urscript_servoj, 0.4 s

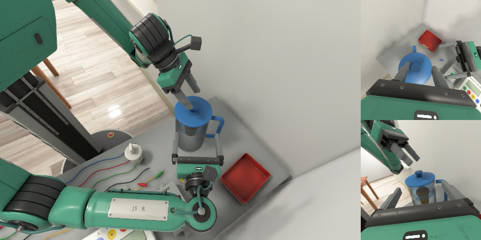R joints 39 0 -26 56 -78 92 -89, 607 78 1031, -39 92 -7, 92 39 0, 110. L joints 24 18 -29 127 9 -109 -141, 551 168 1093, 58 3 -82, 7 -100 1, 60. Torso joints 798. Base. Camera 655 -168 1507, -21 50 -84, 91 41 2
servoj([0.6805, 0.0060, -0.4590, 0.9740, -1.3580, 1.5991, -1.5461]) # right
rq_move(0) # right
servoj([0.4222, 0.3183, -0.5007, 2.2238, 0.1602, -1.9040, -2.4678]) # left
rq_move(116) # left
set_torso([0.798])
set_base([0.000, 0.000, 0.0000])

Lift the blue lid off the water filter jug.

servoj([0.7088, -0.0308, -0.4816, 0.8921, -1.3587, 1.6207, -1.6010]) # right
servoj([0.4273, 0.3130, -0.5053, 2.2079, 0.1765, -1.9209, -2.4725]) # left
set_base([0.000, 0.000, 0.0001])
